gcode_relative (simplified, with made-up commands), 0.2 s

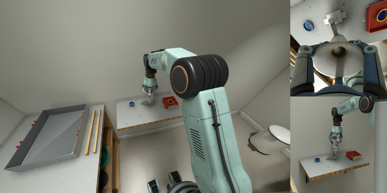R 556 -4 179, 0 0 -100, -78 -62 0, 51, tips 0 -33 146, 30 16 146, -28 18 146. Camera 54 186 658, 69 -22 -69, -30 -95 0

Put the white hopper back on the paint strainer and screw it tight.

G91 G1 X0.0 Y0.0 Z0.0 A0.0 B0.0 C-1.6 S35.7
